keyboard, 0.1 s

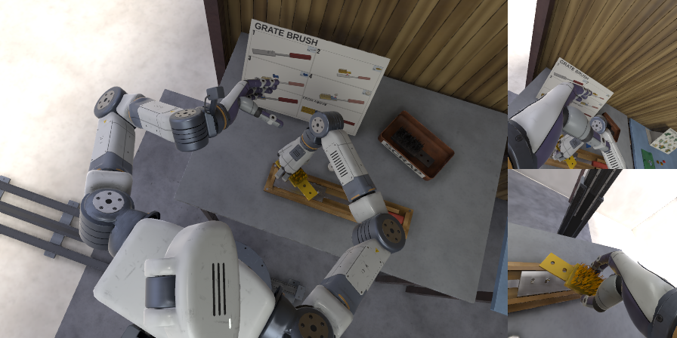R 129 1204 315, 0 100 1, -79 0 -62, 46, tips 15 16 124, 24 77 125, 7 77 125, -10 43 56, -22 42 51. L 56 849 380, 94 35 -4, 6 -27 -96, 96, tips 15 12 123, 21 -106 124, 4 -106 125, -13 -107 122, -28 -104 102. Base. Camera 1300, 1 97 26, 100 -1 0

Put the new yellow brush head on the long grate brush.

R> f2 s7 q9 x15
